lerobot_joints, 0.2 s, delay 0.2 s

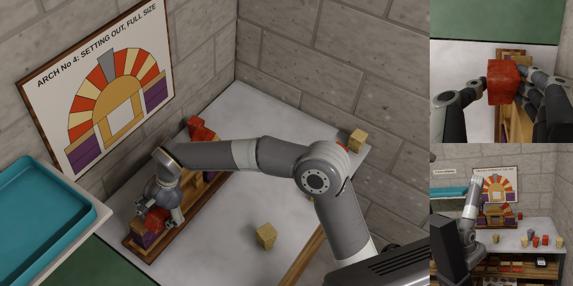R joints -8 32 34 90 -27 64 -5, 561 372 220, 2 22 -98, 87 47 12, 46, tips 0 -36 175, 30 34 178, 0 34 178, -30 34 178. Torso joints 734. Base. Camera -118 476 1376, 59 -25 -77, -40 -92 -1
{"j1.pos": -7.7, "j2.pos": 32.4, "j3.pos": 33.9, "j4.pos": 89.6, "j5.pos": -27.0, "j6.pos": 63.7, "j7.pos": -5.1, "grip.pos": 30, "thumb_x.pos": 0.0, "thumb_y.pos": -35.9, "thumb_z.pos": 175.3, "index_x.pos": 30.3, "index_y.pos": 33.8, "index_z.pos": 177.7, "middle_x.pos": 0.0, "middle_y.pos": 33.8, "middle_z.pos": 177.6, "ring_x.pos": -30.3, "ring_y.pos": 33.9, "ring_z.pos": 177.9, "t1.pos": 734.2, "forward.pos": 0.0, "left.pos": 0.0, "turn_left.pos": 0.0}

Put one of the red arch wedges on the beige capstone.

{"j1.pos": -25.2, "j2.pos": 41.1, "j3.pos": 23.5, "j4.pos": 71.0, "j5.pos": -45.8, "j6.pos": 79.6, "j7.pos": -0.7, "grip.pos": 21, "thumb_x.pos": 0.0, "thumb_y.pos": -14.3, "thumb_z.pos": 168.6, "index_x.pos": 30.3, "index_y.pos": 21.0, "index_z.pos": 174.8, "middle_x.pos": 0.0, "middle_y.pos": 21.1, "middle_z.pos": 174.8, "ring_x.pos": -30.3, "ring_y.pos": 22.1, "ring_z.pos": 175.5, "t1.pos": 734.3, "forward.pos": 0.0, "left.pos": 0.0, "turn_left.pos": 0.0}
